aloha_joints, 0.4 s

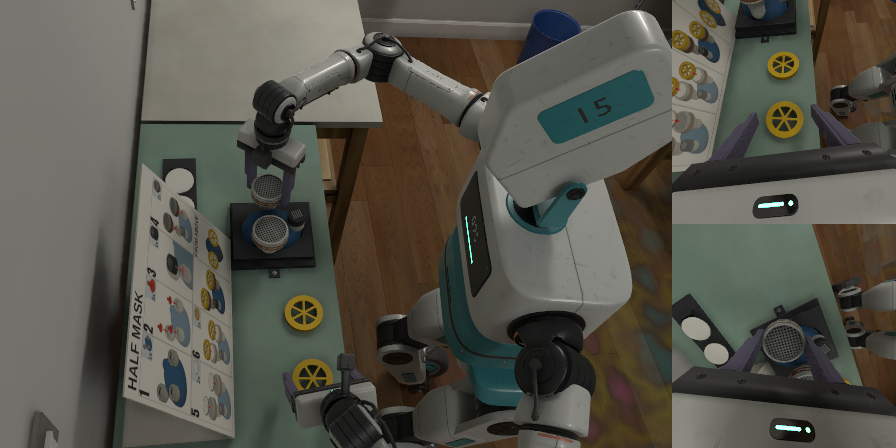R joints 88 41 -78 92 -92 100 167, 502 -217 944, 0 0 -100, -89 46 0, 72. L joints 37 73 -44 127 -85 59 -32, 382 166 896, 16 -61 -78, -97 -26 0, 98. Torso joints 333. Camera 480 571 1975, -10 -57 -82, -99 -1 13
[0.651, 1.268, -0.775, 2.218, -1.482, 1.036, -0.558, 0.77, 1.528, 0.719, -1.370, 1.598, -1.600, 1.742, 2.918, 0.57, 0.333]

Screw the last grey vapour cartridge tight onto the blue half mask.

[0.651, 1.268, -0.775, 2.218, -1.482, 1.036, -0.558, 0.77, 1.528, 0.718, -1.370, 1.597, -1.600, 1.742, 2.918, 0.71, 0.333]
